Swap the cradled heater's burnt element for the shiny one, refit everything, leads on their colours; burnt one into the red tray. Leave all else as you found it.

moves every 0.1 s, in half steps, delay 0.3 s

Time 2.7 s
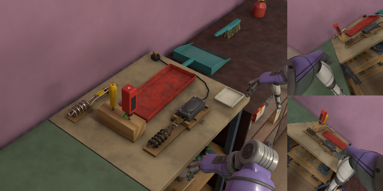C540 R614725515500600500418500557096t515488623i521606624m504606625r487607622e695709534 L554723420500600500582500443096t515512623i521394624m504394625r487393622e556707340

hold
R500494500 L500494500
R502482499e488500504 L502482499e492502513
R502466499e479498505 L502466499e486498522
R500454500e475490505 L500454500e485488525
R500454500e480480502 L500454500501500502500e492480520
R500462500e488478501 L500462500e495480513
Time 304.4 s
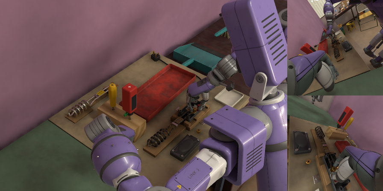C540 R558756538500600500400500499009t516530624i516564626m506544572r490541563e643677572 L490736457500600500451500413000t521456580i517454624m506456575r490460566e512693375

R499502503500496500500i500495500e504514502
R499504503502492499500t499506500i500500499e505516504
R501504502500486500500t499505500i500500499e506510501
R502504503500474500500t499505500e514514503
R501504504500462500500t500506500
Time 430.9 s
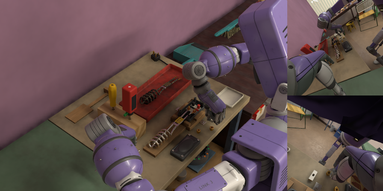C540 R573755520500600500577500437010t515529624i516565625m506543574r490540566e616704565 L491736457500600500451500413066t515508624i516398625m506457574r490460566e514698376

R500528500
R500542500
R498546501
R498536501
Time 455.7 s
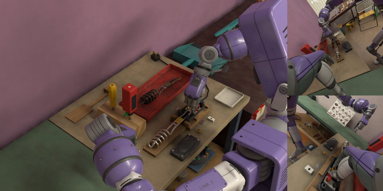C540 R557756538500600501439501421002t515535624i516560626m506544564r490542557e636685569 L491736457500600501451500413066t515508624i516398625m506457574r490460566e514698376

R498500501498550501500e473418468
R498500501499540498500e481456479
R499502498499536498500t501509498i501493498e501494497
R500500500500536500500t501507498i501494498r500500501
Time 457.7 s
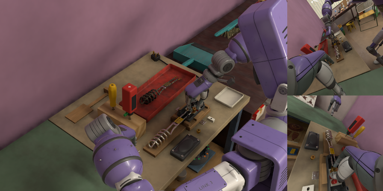C540 R556756537500600500407500463007t513531625i516561626m507545564r490543558e642674566 L491736457500600501451500413066t515508624i516398625m506457574r490460566e514699376

R500500500500406500500
R497500499498400501500e422526496
R499502498498398501500t499498500
R500500500501400502500t500499500i499501500m500500502r500498503e411510484
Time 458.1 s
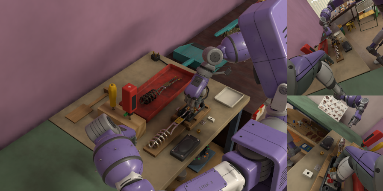C540 R557756538500600500440501420009t514530624i516563626m507545564r490543558e641691570 L491736457500600501451500413066t515508624i516398625m506457574r490460566e514699376

R500500500503398501500t501500500m500497504r500499505
R500500500503398501500m500499507r500499505e410500472
R500502500503398501500r500499504e414486467
R499502503503398501500r500499502
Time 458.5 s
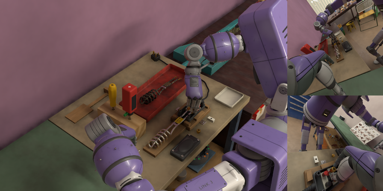C540 R557756538499600499510499401011t514528624i515564625m507544565r490542559e624696568 L491736457500600500451500413066t515508624i516398625m506457574r490460566e514698376

R498502501503398501500e436490467
R496502498503400501500
R495502496504398502500t492499500e451470468
R497500499504408502500t494497500e467456474
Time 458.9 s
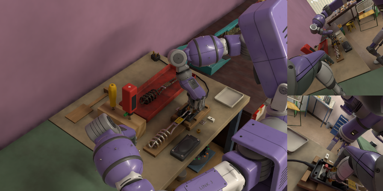C540 R557756538500600499576500435010t520529625i515565626m507543571r490540564e607695561 L491736457500600500451500413066t515508624i516398625m506457574r490460566e514698376

R499500503503444501500t499499500
R501502504502482499500
Rt502500500i501496499
hold
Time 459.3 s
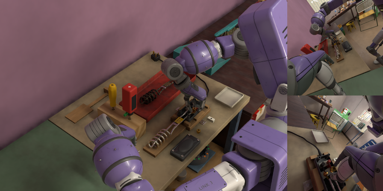C540 R557756537500600499600500498011t513529624i515567626m507543571r490540564e598689555 L491736457500600501451500413066t515508624i516398625m506457574r490460566e514698376

Rt501504500m500500503r500500502
Rt501505500i501497499
R499500506501504502500
R499500506501508502500t500504500
R498502504501514502500t500504500i501498500
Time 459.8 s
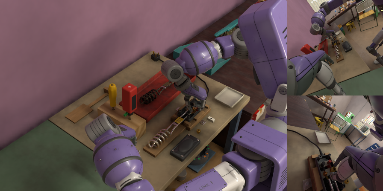C540 R557756537500600499600500501010t515530624i515567626m507543573r490540565e597689554 L491736457500600501451500413066t515508624i516398625m506457574r490460566e514699376

R499502503501526502500t500502499i501495499
R499500503501544502500t501506498i501490498m500500498r500500498
R498500501500574500500t502510496i502487496m500500497r500500497e523508516
R498500501500600500500i502487497m500500497
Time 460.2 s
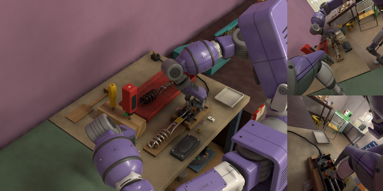C540 R557756538500600500600500493007t515534625i515569626m507543574r490540566e598689555 L491736457500600501451500413066t515508624i516398625m506457574r490460566e514699376

R501500502500612500500m500500497r500500497e554508533
R501500502500612500500i501490497m500500497r500500497e568502536
R501500502500612500500m500500497e581498536
R501502502499612498500m500500497r500500497e589496534
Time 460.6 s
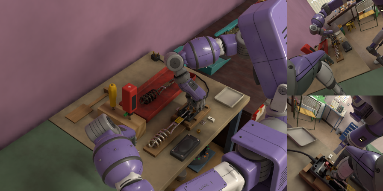C540 R557756538500600500579500439003t514536623i516564625m507544571r490540563e603691558 L491736457500600501451500413066t515508624i516398625m506457574r490460566e514699376

R503500501497612499500t503508498m500500497
R503498501498614501500m500500497r500501497e601484523
R503500501500612500500m500500497
R502500499500610500500m500500497r500501498e583462504
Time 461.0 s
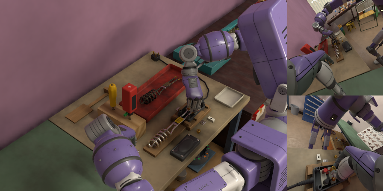C540 R556756538501600501508501400000t514537623i516561624m507544568r490541560e618691566 L491736457500600501451500413066t515508624i516398625m506457574r490460566e514699376

R501500497498594501500
R501500497499578503500m500501498r500501499e532448490
R499500496499572503500i501494499
R499498496498560501500t502508498r500501499
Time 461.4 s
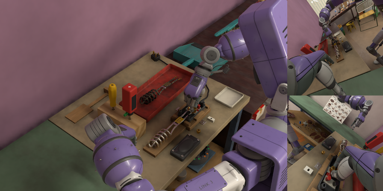C540 R557756538501600501434501425000t513537623i516560624m507544564r490542557e638686569 L491736457500600501451500413066t515508624i516398625m506457574r490460566e514698376

R501498494498548501500e480432475
R501500494500544500500t503509497e486458483
R501500494499540498500t504510497e507506503
R499500496500542500500e519540516
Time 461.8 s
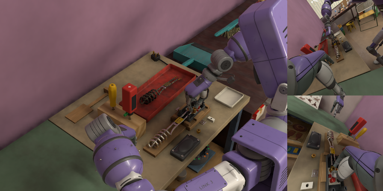C540 R557756538500600500406500465001t513536623i516559624m507545562r490543556e641673566 L491736457500600501451500413066t515508624i516398625m506457574r490460566e514698376

R499500498501532502500t506509497
R498498497
hold
R498500497498500501500t506510497i500496498
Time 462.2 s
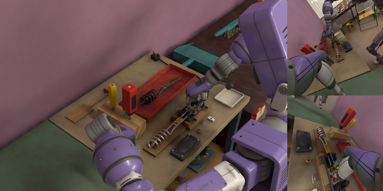C540 R557756538500600500400500495001t511536623i516559624m507545562r490543556e641672566 L491736457500600501451500413066t515508624i516398625m506457574r490460566e514699376

hold
R500500500500500500500i500497499
hold
hold
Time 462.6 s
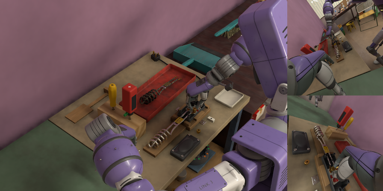C540 R557756538500600500400500498001t512536623i516559624m507545562r490543556e642674566 L491736457500600501451500413066t515508624i516398625m506457574r490460566e514698376

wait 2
R498500494500484500500t502505499i500498500e500502500
R497500492500468500500t500501500i500499500e500500500
R498500494500456500500t500499500i500501500e497498499
R498500497500450500500t501499500i500501500e505518507
